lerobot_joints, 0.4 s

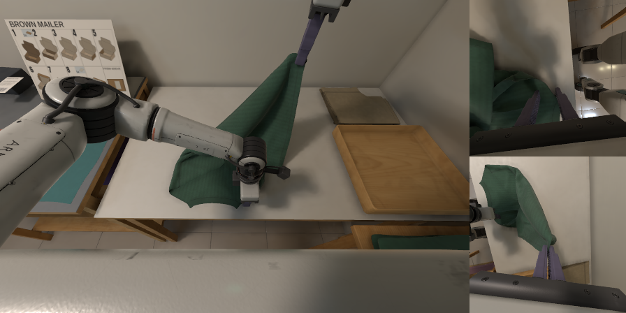R joints 103 25 -81 65 -92 100 -33, 602 -172 1135, 18 1 -98, 95 -27 17, 4. L joints 81 3 -114 93 -101 67 4, 356 -39 794, 1 -1 -100, -100 0 -1, 41. Torso joints 404. Base. Head 0 56. Camera 140 0 1361, 56 0 -83, 0 -100 0
{"right_j1.pos": 103.0, "right_j2.pos": 24.5, "right_j3.pos": -81.3, "right_j4.pos": 65.4, "right_j5.pos": -91.7, "right_j6.pos": 99.6, "right_j7.pos": -33.5, "right_grip.pos": 3, "left_j1.pos": 81.3, "left_j2.pos": 2.6, "left_j3.pos": -113.5, "left_j4.pos": 92.8, "left_j5.pos": -101.0, "left_j6.pos": 66.5, "left_j7.pos": 4.4, "left_grip.pos": 32, "t1.pos": 404.2, "forward.pos": 0.0, "left.pos": 0.0, "turn_left.pos": 0.0, "pan.pos": 0.1, "tilt.pos": 56.1}

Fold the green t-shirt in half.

{"right_j1.pos": 103.0, "right_j2.pos": 24.5, "right_j3.pos": -81.3, "right_j4.pos": 65.3, "right_j5.pos": -91.7, "right_j6.pos": 99.6, "right_j7.pos": -33.6, "right_grip.pos": 0, "left_j1.pos": 81.0, "left_j2.pos": 2.6, "left_j3.pos": -113.6, "left_j4.pos": 92.2, "left_j5.pos": -100.7, "left_j6.pos": 66.5, "left_j7.pos": 3.9, "left_grip.pos": 27, "t1.pos": 404.0, "forward.pos": 0.0, "left.pos": 0.0, "turn_left.pos": 0.0, "pan.pos": 0.2, "tilt.pos": 56.0}
